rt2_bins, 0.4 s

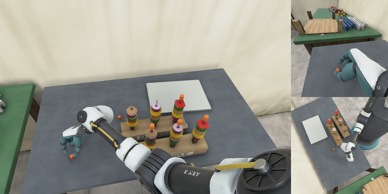R 547 -115 46, -18 51 -84, 94 34 0, 15, tips 15 26 124, 15 68 125, 7 44 74, -10 40 66, -21 39 60. Base. Camera 120 -40 791, 39 -52 -76, -77 -63 4

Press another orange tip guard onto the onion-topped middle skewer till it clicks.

0 128 129 118 130 129 126 216 128 128 128 128 128 128 128 128 128 128 128 128 128 128 128 128 128 128
